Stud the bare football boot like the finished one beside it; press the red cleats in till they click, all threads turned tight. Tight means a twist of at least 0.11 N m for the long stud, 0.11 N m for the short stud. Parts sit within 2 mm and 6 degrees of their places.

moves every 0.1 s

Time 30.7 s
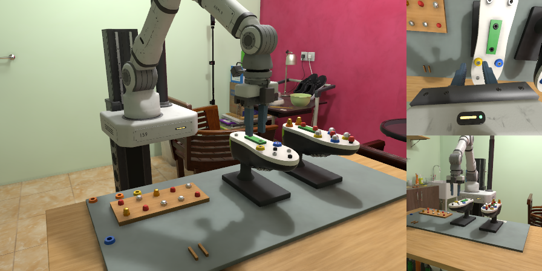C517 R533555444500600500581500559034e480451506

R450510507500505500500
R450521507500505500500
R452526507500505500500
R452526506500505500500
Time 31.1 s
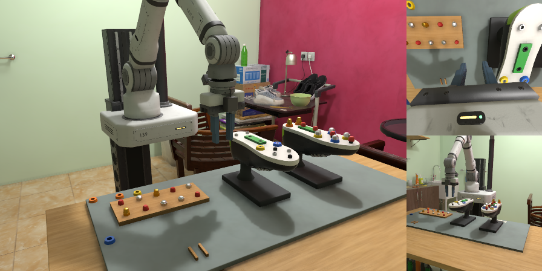C517 R511562446501600500585500553034e470446507

R451525507500505501500
R451525507500505501500
R451526506500505500500
R451526506500506500500
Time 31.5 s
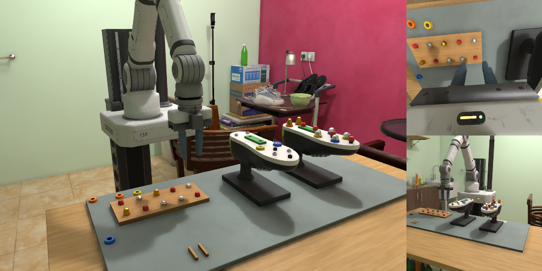C517 R490573448501600500589499546034e463445504

R452526507500505501500
R452525507500505501500
R452526507500505500500
R452526506500505500500
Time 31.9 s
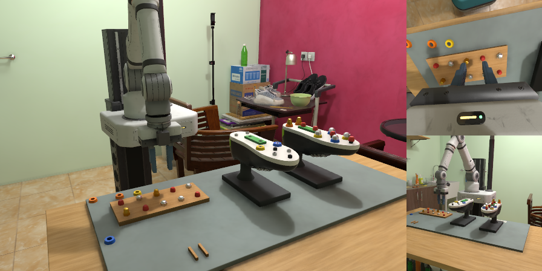C517 R469585451501600500592499539034e455447498

R458523506500505501500
R466520505500505501500
R477515503500504501500
R486511502500503500500
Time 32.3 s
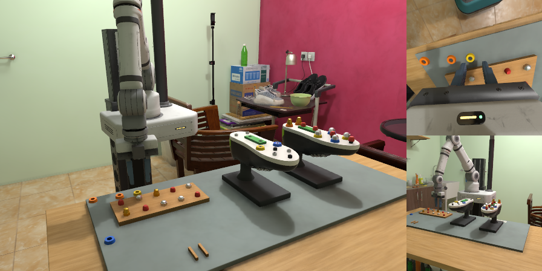C517 R453594452500600500595500532034e448451492

R494506501
R498503501
hold
hold
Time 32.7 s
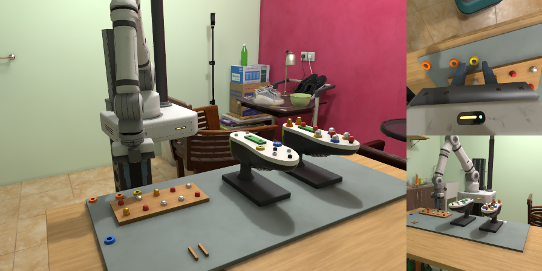C517 R452596453500600500595500531034e447452490

hold
R500508500
R499515500
R499516500
